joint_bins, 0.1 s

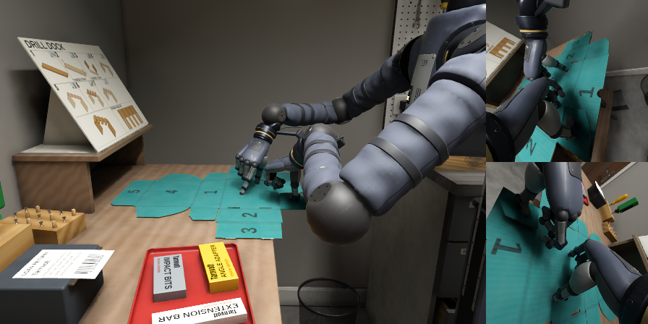R joints 44 46 -58 106 66 -55 -29, 504 -126 -5, 20 -4 -98, 27 96 1, 61, tips 12 -7 124, 13 94 127, 6 44 64, -10 41 58, -21 40 52. L joints 45 22 -79 118 16 -70 50, 407 -71 -6, 11 -9 -99, -75 64 -14, 28, tips 16 -17 106, 16 -78 108, 6 -44 74, -10 -40 66, -21 -39 59. Torso joints 744. Base. Camera 333 834 339, 19 -94 -27, -98 -20 0

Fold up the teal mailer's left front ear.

128 128 128 128 128 128 128 122 128 128 128 128 128 128 128 128 128 128 128 128 128 128 128 129 129 130 131 130 125 128 75 128 128 128 128 128 128 128 128 128 128 128 128 128 128 128 128 128 128 128
